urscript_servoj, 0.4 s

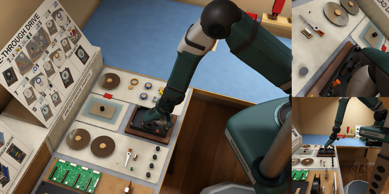R joints -51 51 119 -9 -3, 321 342 31, -16 -25 -95, 57 77 -30, 12, tips 17 28 107, 17 66 108, 7 43 70. Torso joints 740. Base. Camera -340 606 1145, 59 -19 -79, -31 -95 0
servoj([-0.8874, 0.8823, 2.0845, -0.1656, -0.0542])
rq_move(223)
set_thumb([0.017, 0.028, 0.107])
set_index([0.017, 0.066, 0.108])
set_middle([0.007, 0.043, 0.070])
set_torso([0.740])
set_base([0.000, 0.000, 0.0000])

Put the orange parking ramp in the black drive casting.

servoj([-0.8878, 0.8560, 2.0964, -0.1512, -0.0539])
set_index([0.017, 0.065, 0.108])
set_middle([0.006, 0.043, 0.073])
set_base([0.000, 0.000, 0.0001])
